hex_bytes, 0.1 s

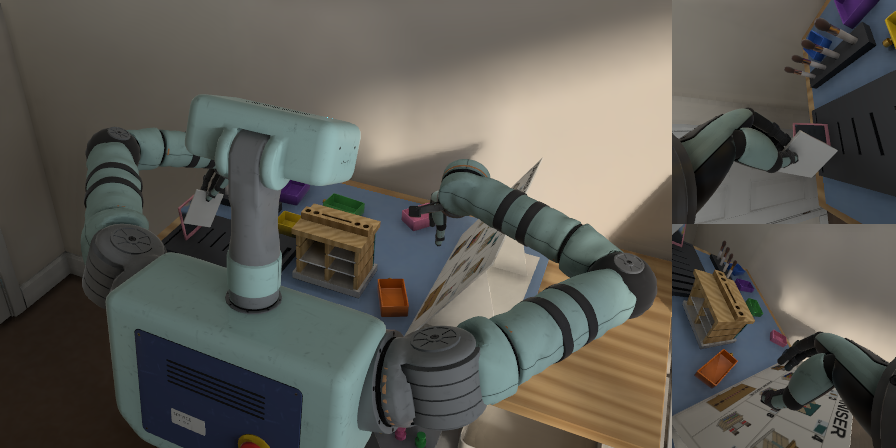R 204 758 1058, 0 100 9, -1 -9 100, 40, tips 13 13 105, 18 66 106, 3 66 105. L -271 852 1314, -47 88 -9, 30 6 -95, 0, tips 13 -33 104, 18 -46 105, 3 -45 106. Base. Camera 1799, 1 58 82, 100 -2 0

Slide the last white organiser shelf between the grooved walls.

8008008008008008007E280080080080080080080080080082484D7E889072C910FFF800800800800800800800800800800800800
